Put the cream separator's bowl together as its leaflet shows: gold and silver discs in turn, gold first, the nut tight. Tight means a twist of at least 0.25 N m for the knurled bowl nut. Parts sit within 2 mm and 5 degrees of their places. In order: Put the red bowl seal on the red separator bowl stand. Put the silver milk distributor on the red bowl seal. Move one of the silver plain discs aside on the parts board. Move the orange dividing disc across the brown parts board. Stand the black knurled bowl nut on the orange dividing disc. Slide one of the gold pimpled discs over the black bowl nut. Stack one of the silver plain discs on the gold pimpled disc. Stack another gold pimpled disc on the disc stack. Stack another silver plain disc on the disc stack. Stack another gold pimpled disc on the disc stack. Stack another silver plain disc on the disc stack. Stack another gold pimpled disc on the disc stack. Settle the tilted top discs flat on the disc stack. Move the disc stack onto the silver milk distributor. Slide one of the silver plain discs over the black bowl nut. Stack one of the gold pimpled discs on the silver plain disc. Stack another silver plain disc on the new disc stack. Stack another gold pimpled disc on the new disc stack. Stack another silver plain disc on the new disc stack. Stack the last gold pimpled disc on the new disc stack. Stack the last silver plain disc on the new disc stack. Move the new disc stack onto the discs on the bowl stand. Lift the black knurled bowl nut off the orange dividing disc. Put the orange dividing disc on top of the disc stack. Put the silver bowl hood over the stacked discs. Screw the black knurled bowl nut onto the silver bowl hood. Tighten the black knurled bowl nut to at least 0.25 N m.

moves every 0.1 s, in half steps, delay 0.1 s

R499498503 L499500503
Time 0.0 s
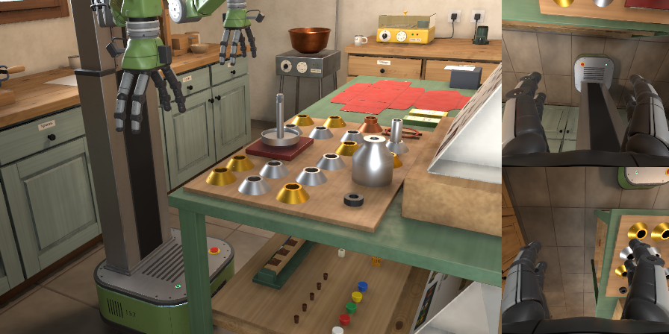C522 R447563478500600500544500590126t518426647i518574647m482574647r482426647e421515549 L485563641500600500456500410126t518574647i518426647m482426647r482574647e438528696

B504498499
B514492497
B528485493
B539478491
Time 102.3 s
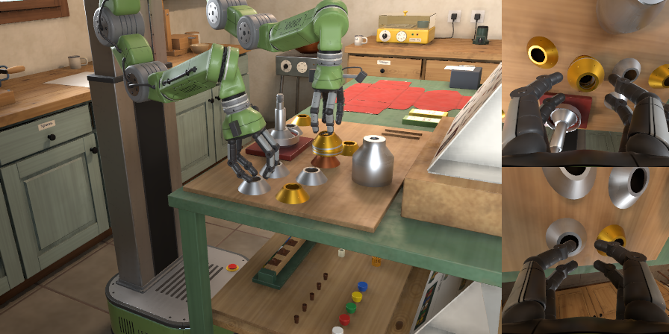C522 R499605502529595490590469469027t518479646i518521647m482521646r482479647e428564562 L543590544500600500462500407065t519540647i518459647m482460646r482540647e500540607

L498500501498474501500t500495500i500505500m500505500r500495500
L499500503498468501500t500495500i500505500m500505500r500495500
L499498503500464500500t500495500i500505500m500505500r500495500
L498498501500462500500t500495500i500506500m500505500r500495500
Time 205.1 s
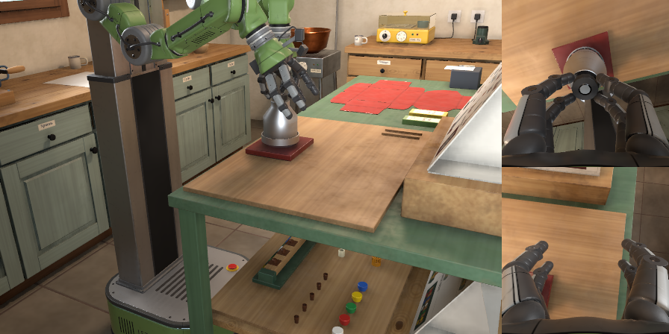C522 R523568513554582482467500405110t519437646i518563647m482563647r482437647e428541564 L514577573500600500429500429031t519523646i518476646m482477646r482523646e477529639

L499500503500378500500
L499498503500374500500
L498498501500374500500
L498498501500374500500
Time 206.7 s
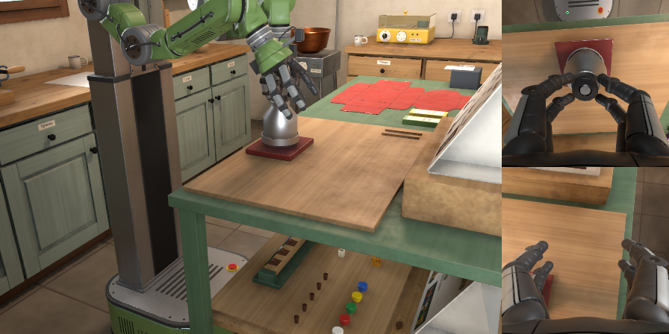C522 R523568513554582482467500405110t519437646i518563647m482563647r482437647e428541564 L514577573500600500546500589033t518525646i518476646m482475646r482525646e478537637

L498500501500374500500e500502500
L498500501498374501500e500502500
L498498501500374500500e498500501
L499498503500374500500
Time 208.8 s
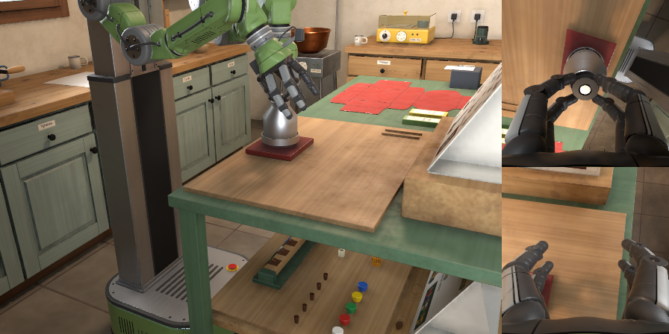C522 R523568513554582482467500405110t519437646i518563647m482563647r482437647e428541564 L514577573500600500406500535024t518520646i518480646m482481645r482519645e478540636

L497498502500626500500t500494498i500509497m500508497r500492497
L497498502500626500500t500494498i500511497m500509497r500491497
L498498501500626500500t500493498i500512496m500511497r500490497
L497498502500626500500
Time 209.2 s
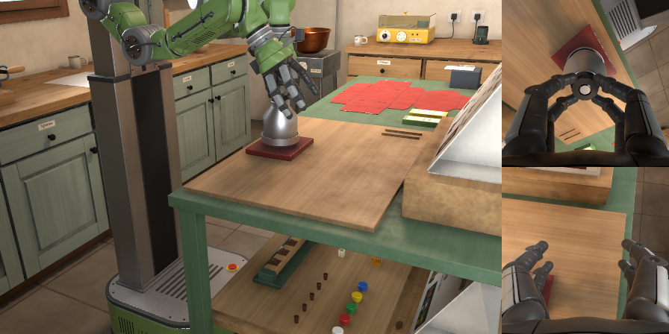C522 R523568513554582482467500405110t519437646i518563647m482563647r482437647e429541564 L514577573500600500468500595022t519519645i518480646m482482645r482518645e478536638

L497498502500628500500
L497498502500626500500m500510496r500490496
L498498504500626500500
L498498504500626500500
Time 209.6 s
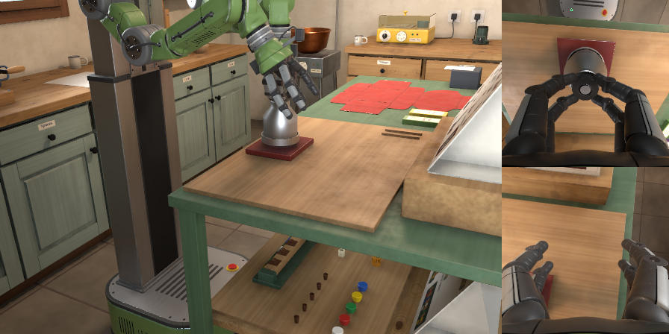C522 R523568513554582482467500405110t519437646i518563647m482563647r482437647e428541564 L514577573500600500554500584022t519519646i518481645m482482645r482518645e477532638

L498498504500626500500e500494500
L498498504500626500500
L498498504500626500500e502498499
Re500494500 L498498504500626500500e501502497
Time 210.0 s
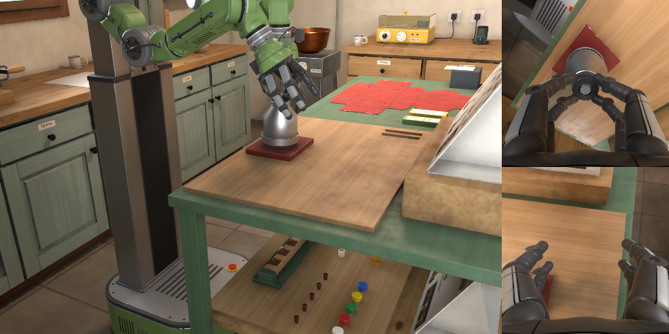C522 R523568513554582482467500405110t519437646i518563647m482563647r482437647e429542564 L514577573500600500600500510022t519519646i518481645m482482645r482518645e477530639

L498498504500626500500e501506497
L498498504500626500500
L498498504500626500500e500496500
L499498503500626500500e502502499
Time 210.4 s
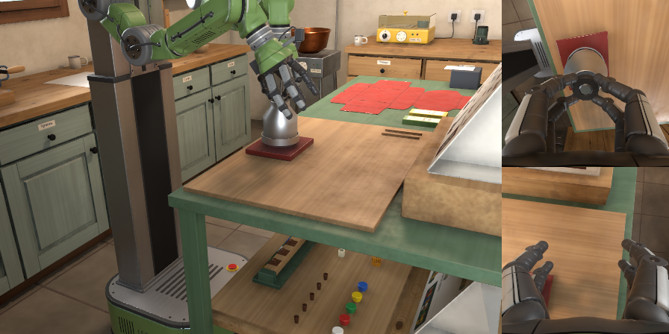C522 R523568513554583482467500405110t519437646i518563647m482563647r482437647e428541564 L514578573500600500570500428022t519519646i518481645m482483645r482518645e477529639

L499498503500626500500e502504499
L499498503500626500500e500500500
L499498503500626500500e500500500
L499498503500626500500e500502500
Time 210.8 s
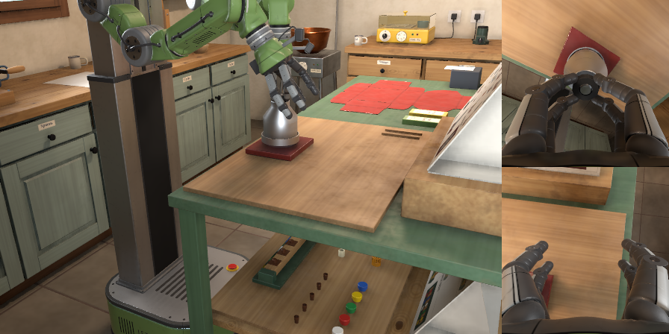C522 R523567513554582482467500405110t519437646i518563647m482563647r482437647e429541564 L514578573500600500488500401022t519519646i518481645m482483645r482518645e477529639

L499498503500618500500
L499498503500578500500
hold
Lt499494498i501508498m501506498r501492498
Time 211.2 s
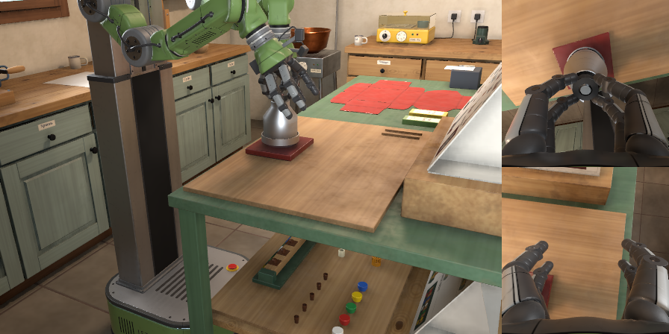C522 R523568513554582482467500405110t519437646i518563647m482563647r482437647e429542564 L514578573500600500428500430022t519519646i518481645m482483645r482518645e477529639

Lt499496498i501506498m501504499r501494498
Li501505499r501495499
Lt500499499i500502499m500502499r500498499
Lt501500500i500500499m500500499r500500499
Lt500501501i500499500m500499500r500501500
Lt500502500i500498500m500498500r500502500
Lt500502500i500498500m500498500r500502500
Li500498500m500498500r500502500
Lt500501500
L498498501500492500500
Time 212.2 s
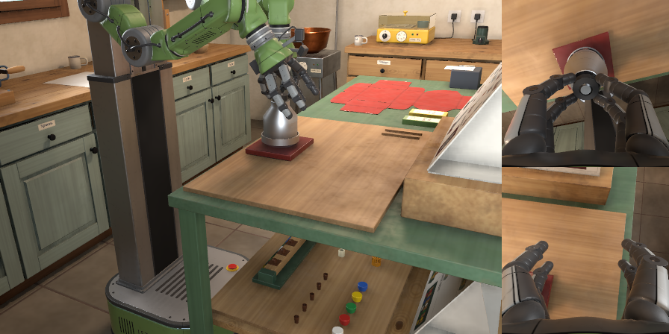C522 R523568513554582482467500405110t519437646i518563647m482563647r482437647e429542564 L514578573500600500428500430028t519522646i518478646m482480645r482521645e477528639

L498498501500452500500t500501500m500498500r500501500
L498500501500406500500i500498501m500497501r500502501
L498500501499380498500t500501501
L498500501499374498500r500502501
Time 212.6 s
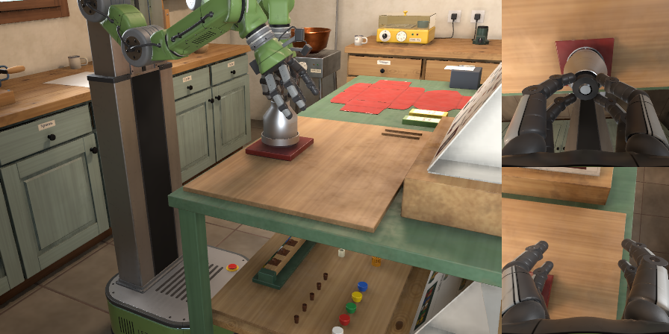C522 R523568513554582482467500405110t519437646i518563647m482563647r482437647e429542564 L514577573500600501455500411030t519523646i518477646m482478646r482522646e477530638

L498498501500374500500t500501500
L499498503500374500500m500499500
L499500503500374500500i500499500
L498500501500372500500e501512497
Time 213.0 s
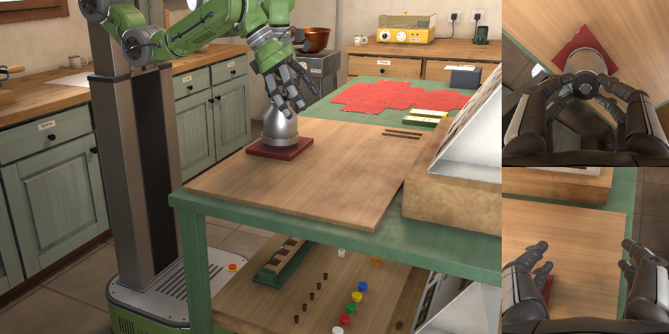C522 R523568513554582482467500405110t519437646i518563647m482563647r482437647e429542564 L514577573500600500541500409032t519524646i518476647m482476646r482524647e477535638

L498498501500374500500
L498498501500374500500e503502498
L499500503500374500500e502500499
L499500503500374500500e502496499
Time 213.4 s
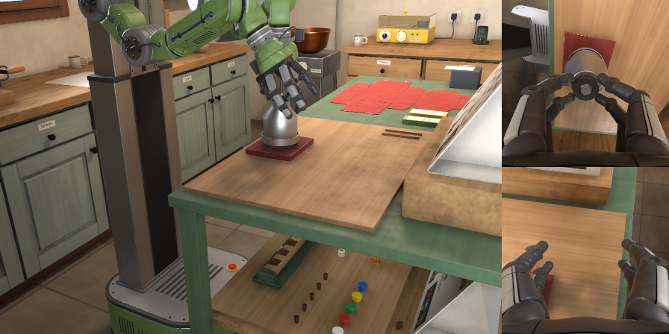C522 R523568513554582482467500405110t519437646i518563647m482563647r482437647e429541564 L514578573500600500597500476033t519525646i518475647m482476646r482524647e478538637

L498500501500374500500e502500499
L498498501500374500500e502500499
L498498501500374500500e500500500
L499498503500374500500e500498500
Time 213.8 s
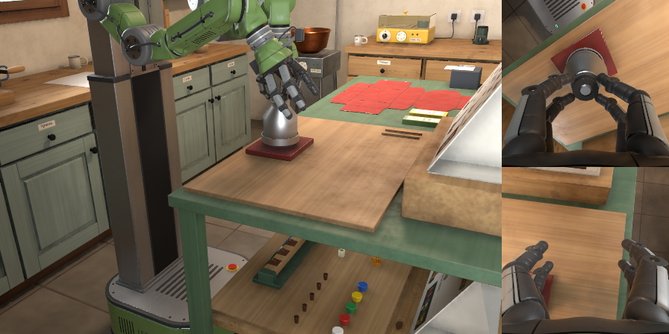C522 R523568513554582482467500405110t519437646i518563647m482563647r482437647e429541564 L514578573500600500580500561033t519525646i518475647m482476646r482524647e478537637

L498498501500374500500e500500500
L498500501500374500500e500500500
L498500501500374500500e500502500
L499498503499374498500e500502500
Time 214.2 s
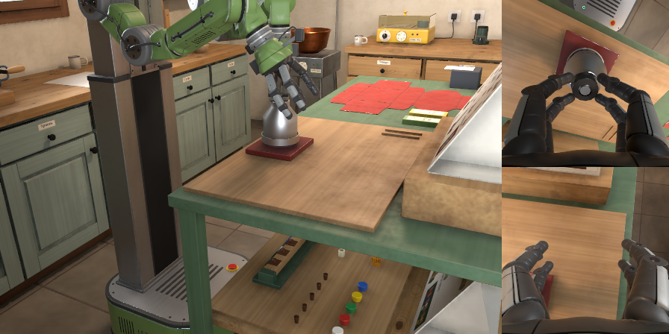C522 R523568513554582482467500405110t519437646i518563647m482563647r482437647e429541564 L514578573500600500502500600033t519525646i518475647m482476646r482524647e478537637

L499498503499374498500e500502500
L498498501500374500500
L498500501500374500500
L499500503500382500500
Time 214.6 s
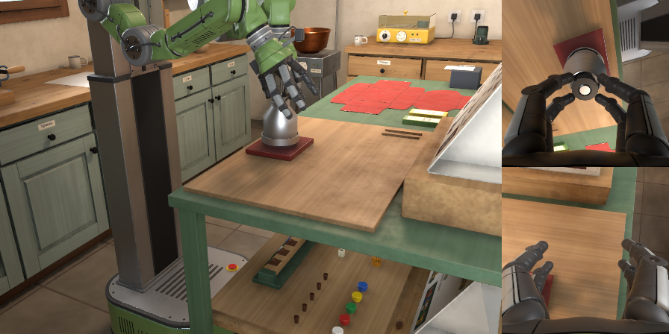C522 R523567513554582482467500405110t519437646i518563647m482563647r482437647e429541564 L514577573500600500424500565033t519525646i518475647m482476646r482524647e478538637

L499498503500424500500
L499498503499470498500
hold
L497500502500500500500
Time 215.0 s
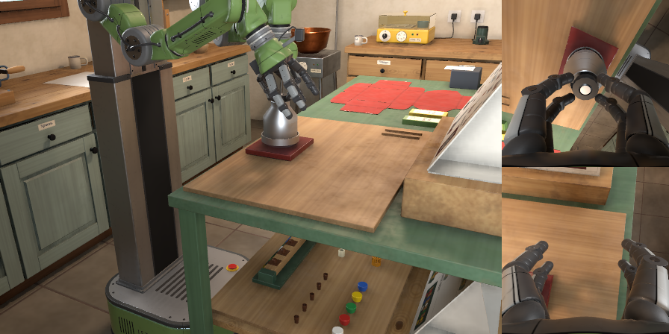C522 R523568513554582482467500405110t519437646i518563647m482563647r482437647e429541564 L514577573500600500401500513033t519525646i518475647m482476646r482524647e478541636

hold
hold
Lt500498500i500503500m500502500r500497500
Lt500496500i500505500m500504500r500495500
Lm500504500
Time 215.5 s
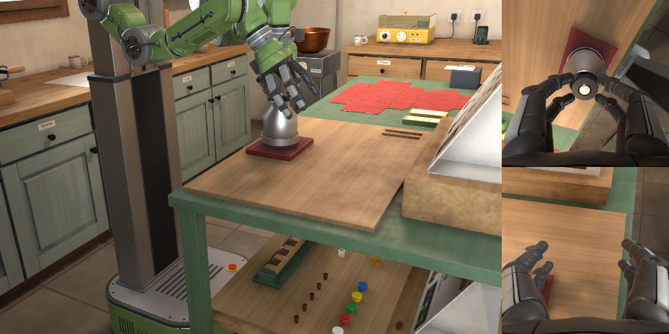C522 R523568513554582482467500405110t519437646i518563647m482563647r482437647e429541564 L514578573500600500401500513033t519524646i518475647m482476646r482524647e478541636

Lt500496500i500505500m500504500r500495500
Lt500496500i500500499m500504500r500499500
Lt500498499i500505498m500504499r500495498
Lt499494497i500513495m500511496r500488495
Lt499489496i500521493m500518493r500481493
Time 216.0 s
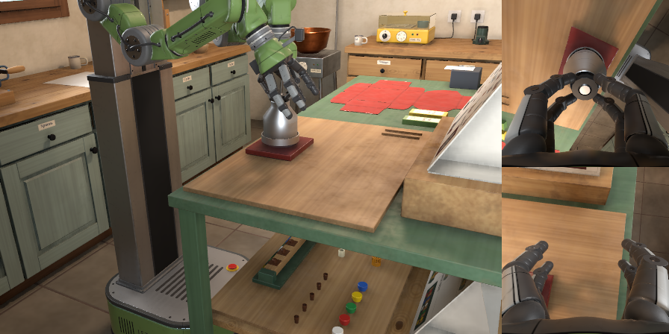C522 R523568513554582482467500405110t519437646i518563647m482563647r482437647e429541564 L514578573500600500401500513025t519519646i518478646m482479647r482520647e478541636

L498498501500508500500t500488496i500521493m500519493r500481493
Re502502499 L499498503500550500500i500519493r500482493e498486504
L499498503500596500500
L498498501498620501500
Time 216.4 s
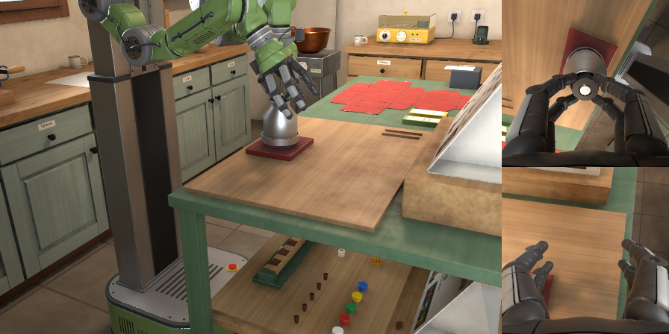C522 R523568513553583482467500405110t519437646i518563647m482563647r482437647e429541564 L514578573500600500404500526021t519518646i518481646m482482646r482517646e478540636

L497498502498624501500m500516494
L497498502500626500500
L497498502500626500500
L497498502500626500500
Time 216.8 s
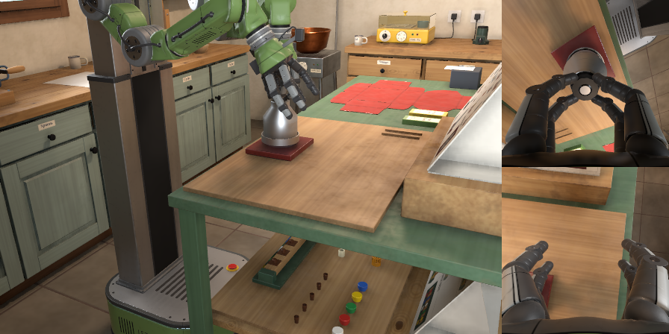C522 R523568513553583482467500405110t519437646i518563647m482563647r482437647e429541564 L514578573500600500458500591020t519517646i518481646m482482646r482517646e478536637

L497498502500626500500
L497498502500626500500
L497498502500626500500
L497498502500626500500
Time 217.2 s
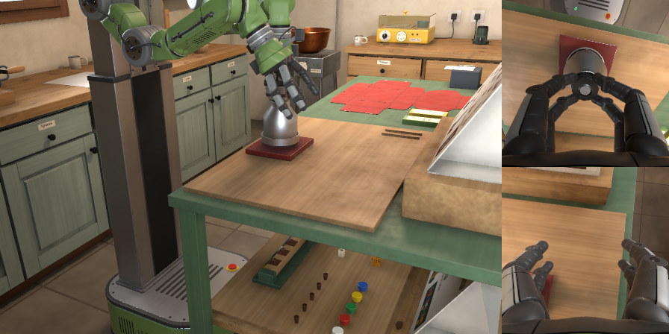C522 R523568513554582482467500405110t519437646i518563647m482563647r482437647e429541564 L514578573500600500544500590020t519518646i518481646m482482646r482517646e477532638

L497498502500626500500
L498498504500626500500e500496500
Re500496500 L498498504500626500500e500506500
L498498504500626500500
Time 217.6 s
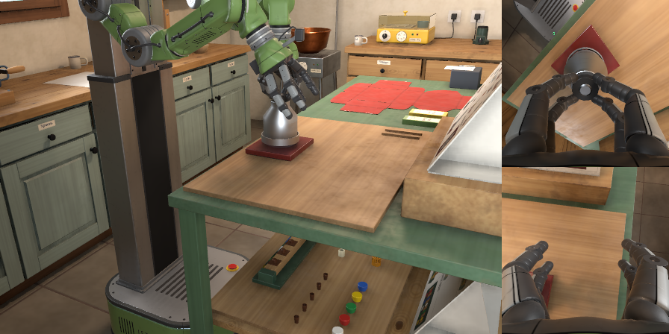C522 R523568513554582482467500405110t519437646i518563647m482563647r482437647e429542564 L514578573500600500598500521020t519518646i518481646m482482646r482517646e477529639

L498498504500626500500e500498500
L498498504500626500500e502502499
L498498504500626500500e502502499
L499498503500626500500e502500499
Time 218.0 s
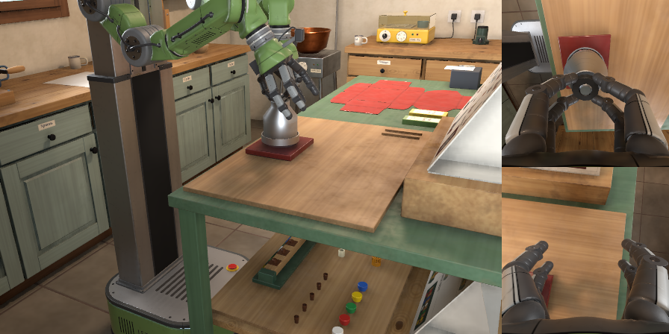C522 R523568513554583482467500405110t519437646i518563647m482563647r482437647e429542564 L514578573500600500578500437020t519518646i518481646m482483646r482517646e477530639

L499498503500626500500e502500499
L499498503500626500500e500500500
L499498503500626500500e500500500
L499498503500628500500e500502500
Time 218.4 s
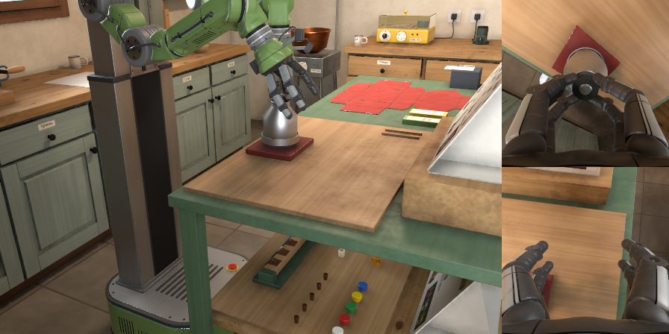C522 R523567513554582482467500405110t519437646i518563647m482563647r482437647e429541564 L514578573500600500500500400020t520518646i518481646m482483646r482517646e477530639

L499498503500620500500
L499498503500576500500
L498498501500530500500
hold
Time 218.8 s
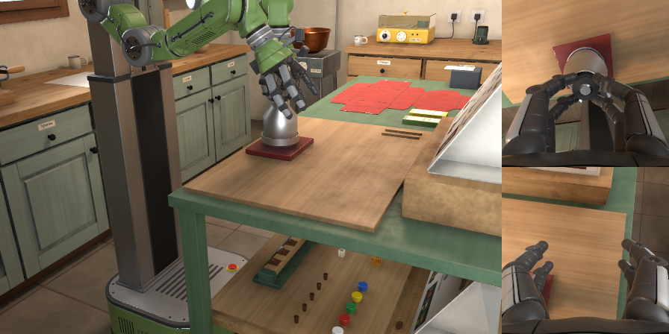C522 R523568513554582482467500405110t519437646i518563647m482563647r482437647e429542564 L514578573500600500431500428020t520518646i518481646m482483646r482517646e477529639

hold
Re500498500 L498498501500536500500e502510499
L498498501500566500500t498489496r501483494
L498498501500554500500
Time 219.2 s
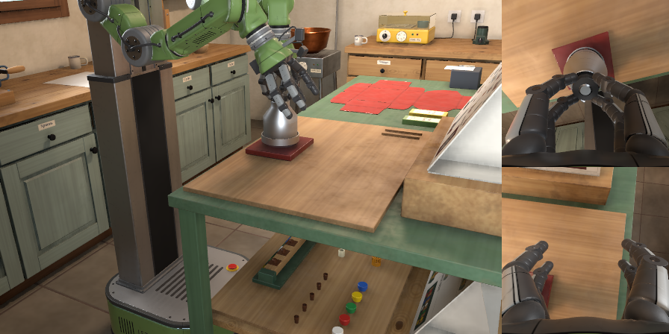C522 R523567513554582482467500405110t519437646i518563647m482563647r482437647e429541564 L514578573500600500424500436020t520517646i518481646m482483646r482517646e477529639

hold
hold
hold
L498498501500536500500
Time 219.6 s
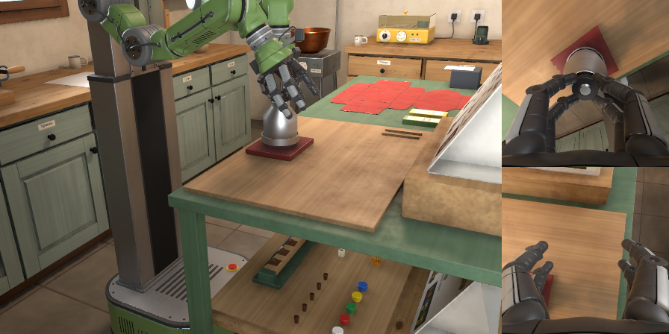C522 R523568513554582482467500405110t519437646i518563647m482563647r482437647e429541564 L514578573500600500411500455019t520517646i518481646m482483646r482517646e477529639

L498498501500566500500
L498498501500554500500
L498498501500524500500
hold
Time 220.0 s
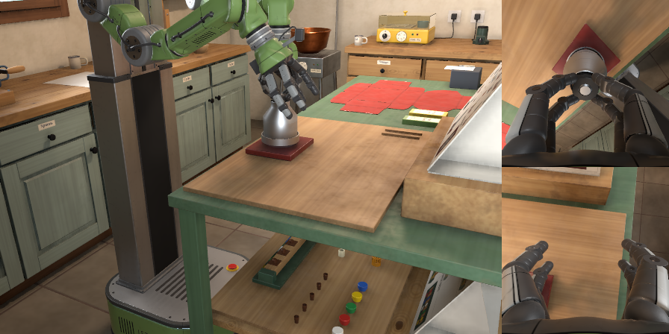C522 R523568513554582482467500405110t519437646i518563647m482563647r482437647e429541564 L514578573500600500402500482019t520516645i518481646m482484646r482517646e477528639

Li501518493m501514493r501483493
Lt498489495i501521492m501518492r501480492
L498498501500504500500t498486493i501525489m501521490r501476489
L498498501500508500500i501526489m501522490r501476489
L498496501500512500500t497486493i501526489m501522490r501476489
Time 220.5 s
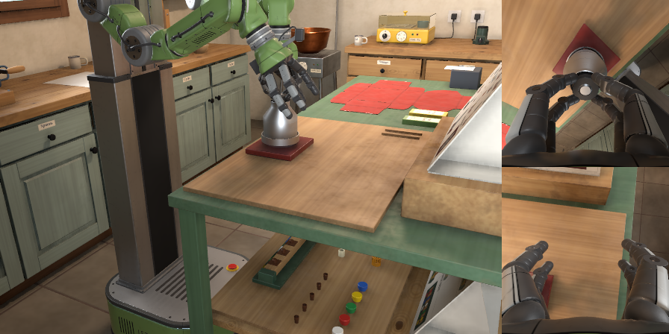C522 R523568513554582482467500405110t519437646i518563647m482563647r482437647e429541564 L514578573500600500401500484018t520516645i518481646m482484645r482517646e477528639

L498496501500516500500i501526489m501521490r501476489
L498496501500518500500i502525489m502521490r502476489
L498496501499518498500i502525489m502521490r502476489
Li502525489m502521490r502476489
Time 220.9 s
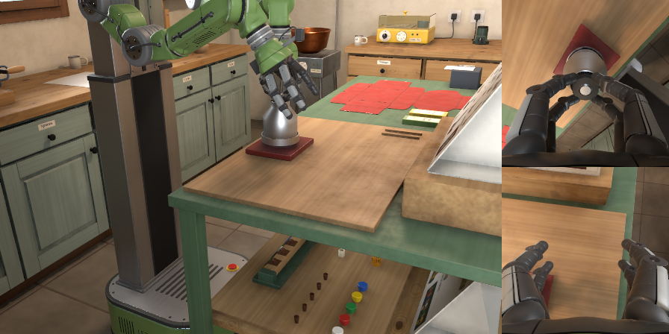C522 R523568513554583482467500405110t519437646i518563647m482563647r482437647e429541564 L514578573500600501400500491018t521516645i518482646m482485645r482517646e477527639

L498496501500508500500i502525489m502521490r502476489
Li502526489m502521490r502476489
Li502526489m502521490r502476489
Li502525489m502521490r502476489
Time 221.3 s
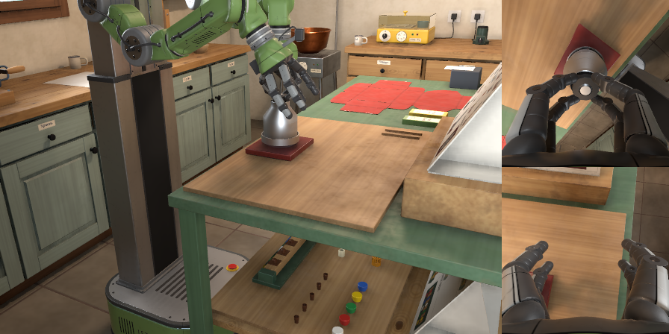C522 R523568513554582482467500405110t519437646i518563647m482563647r482437647e429541564 L514578573500600501400500495018t521516645i518482646m482485645r482517646e477527639

Li502525489m502521490r502475489
Li502525489m502521490r502475489
L497494499i502525489m502521490r502476489
Li502526489m502521490r502476489
Li502526489m502521490r502476489
Li503526489m503521490r503476489
Li503525489m503521490r503476489
Lt499493497i501513495m501511495r501487495
L497492499t500501500i500501500m500501500r500499500
Li500499500m500499500r500501500
L497494499t499502500i500499500m500498500r500501500
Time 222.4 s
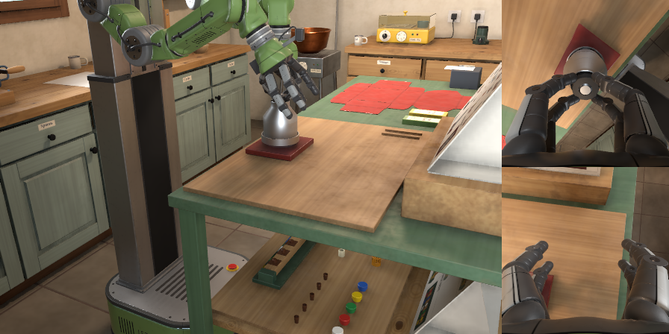C522 R523567513554582482467500405110t519437646i518563647m482563647r482437647e429541564 L514578573500600501400500496021t521517645i518480646m482484646r482518646e477527639

Lt499502500i500499500m500498500r500501500
Lt500502499i500498499m500498499r500502499
L500486500t499510501i500492500m500490500r500510500
L503466498t498512501i500490500m500486500r500514500
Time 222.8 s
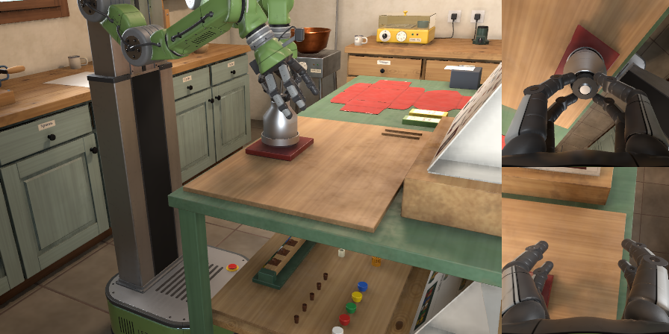C522 R523567513554582482467500405110t519437646i518563647m482563647r482437647e429541564 L514577573500600500400500497026t521520645i518478646m482480646r482520646e477527639

L523454484t498509501i500492500r500510500
L557458462i500496500m500495500r500504500
L587476446
L605496442e571468425
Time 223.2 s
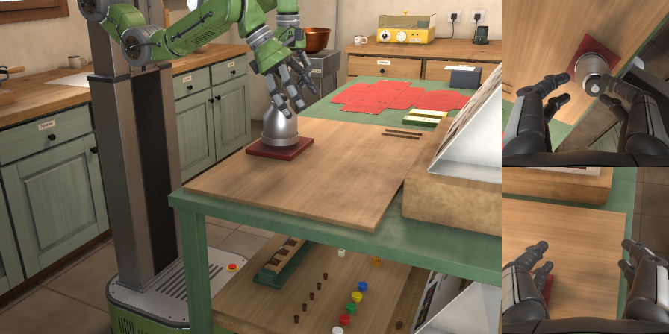C522 R523567513554582482467500405110t519437646i518563647m482563647r482437647e429541564 L522569567500600500400500497045t519530646i518469646m482468646r482531646e481522633

L610518465t500501500e568476446
L605538503e556490477
L585556546e536508513
Re502498499 L558564582496500498500e510508543
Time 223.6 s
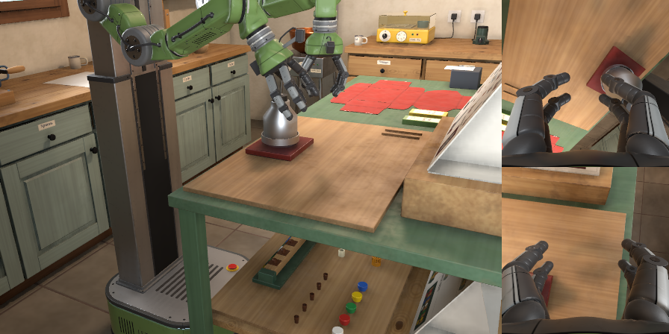C522 R523568513553583482467500405110t519437646i518563647m482563647r482437647e428541564 L544574562499600502400499497046t519531646i518469646m482468646r482531646e494517621

L533566602
L517566610
L510556595
L506542570
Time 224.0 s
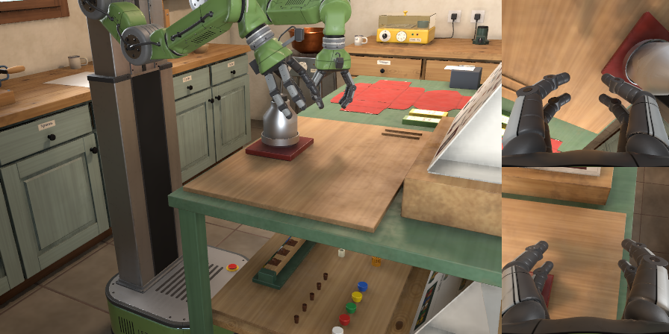C522 R523567513554582482467500405110t519437646i518563647m482563647r482437647e428541565 L551587582500600500400500497046t519531646i518469646m482468646r482531646e494519632

L504526540
L502512518
hold
hold
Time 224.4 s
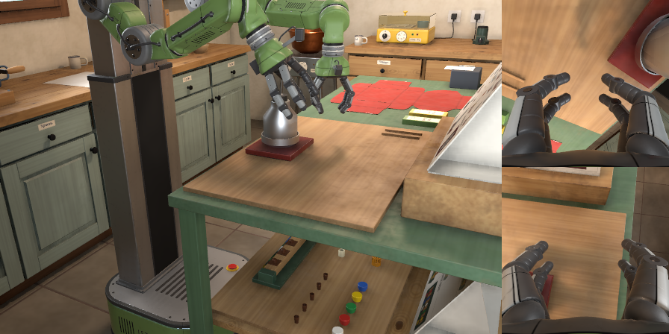C522 R523568513554583482467500405110t519437646i518563647m482563647r482437647e428541564 L552592589500600500400500497046t519531646i518469646m482468646r482531646e492517637

hold
hold
hold
hold
hold
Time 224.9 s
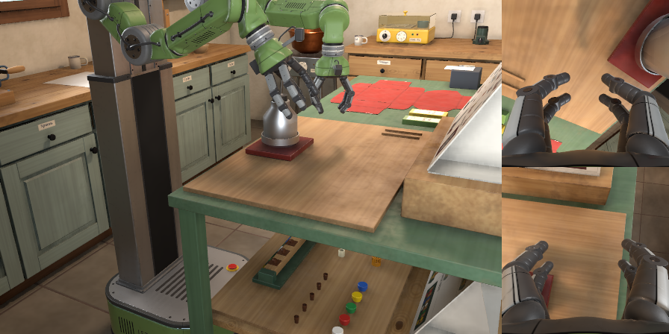C522 R523567513554582482467500405110t519437646i518563647m482563647r482437647e428541564 L552592589500600500400500497046t519531646i518469646m482468646r482531646e492517637

hold
hold
hold
hold
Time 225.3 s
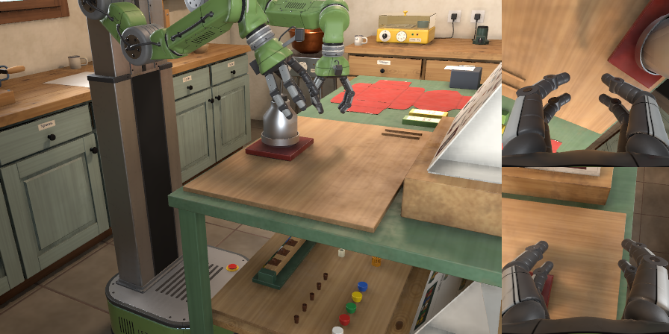C522 R523568513554582482467500405110t519437646i518563647m482563647r482437647e428541564 L552592589500600500400500497046t519531646i518469646m482468646r482531646e492517637

hold
hold
hold
hold
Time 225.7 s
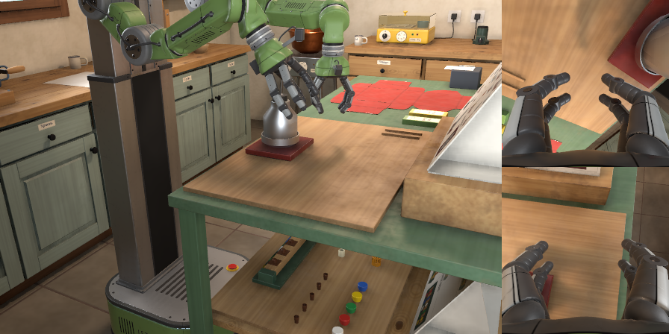C522 R523568513554582482467500405110t519437646i518563647m482563647r482437647e428541564 L552592589500600500400500497046t519531646i518469646m482468646r482531646e492517637

done
